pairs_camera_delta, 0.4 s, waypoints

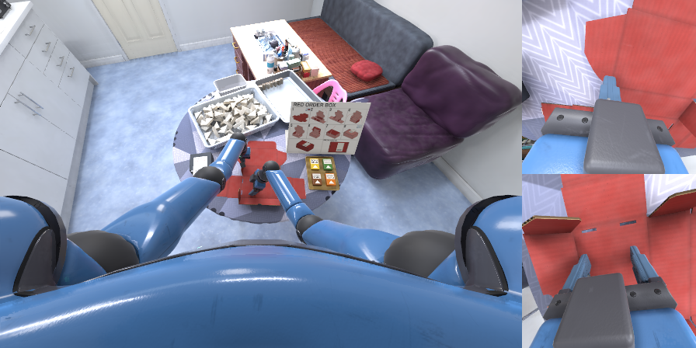R -49 70 958, -42 42 80, 3 -88 47, 74. L -104 -78 1019, 0 36 93, 100 2 -1, 0. Base. Head 0 62. Camera 897, 0 -47 -88

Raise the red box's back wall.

R: position x=-2 y=+4 z=+7 rotation rx=-0.1 ry=+0.2 rz=+0.0 | L: position x=-2 y=+0 z=+4 rotation rx=-0.3 ry=+0.1 rz=+0.0 grip=+1 | base forward=+0 left=+0 turn_left=+0.0 | head pan=-0.6 tilt=+0.0
